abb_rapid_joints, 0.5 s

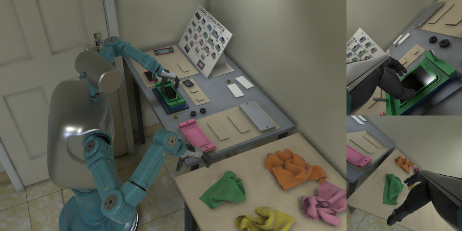R joints 140 84 -92 123 87 -86 39, 474 -370 194, 0 0 -100, 100 0 0, 96, tips 15 -12 123, 21 106 124, 4 106 125. L joints 112 67 -89 129 60 -82 74, 525 281 73, 1 -1 -100, -98 -18 0, 53, tips 15 -13 124, 21 -80 126, 4 -81 125. Torso joints 156. Base. Camera 215 -1255 1318, 15 72 -68, 97 -23 -2
T_ROB_R: MoveAbsJ [139.8,83.9,-92.0,122.7,86.9,-85.8,38.8], vmax, fine, tool0;
T_ROB_R: g_MoveTo 96.0;
T_ROB_R: Set_thumb [15.0,-12.0,123.1];
T_ROB_R: Set_index [21.2,105.6,124.3];
T_ROB_R: Set_middle [4.0,106.3,125.3];
T_ROB_L: MoveAbsJ [111.7,67.4,-88.9,128.6,60.3,-81.7,73.5], vmax, fine, tool0;
T_ROB_L: g_MoveTo 53.1;
T_ROB_L: Set_thumb [14.9,-12.6,124.4];
T_ROB_L: Set_index [21.2,-80.5,125.5];
T_ROB_L: Set_middle [3.8,-80.9,125.2];
Set_torso [156.5];
Set_base [0.0,0.0,0.0];

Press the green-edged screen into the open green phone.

T_ROB_L: MoveAbsJ [110.9,67.3,-89.3,129.0,59.0,-81.7,74.1], vmax, fine, tool0;
T_ROB_L: g_MoveTo 42.9;
T_ROB_L: Set_thumb [14.9,-18.1,124.4];
T_ROB_L: Set_index [21.2,-75.1,125.5];
T_ROB_L: Set_middle [4.3,-76.8,125.2];
Set_base [0.0,-0.1,0.0];
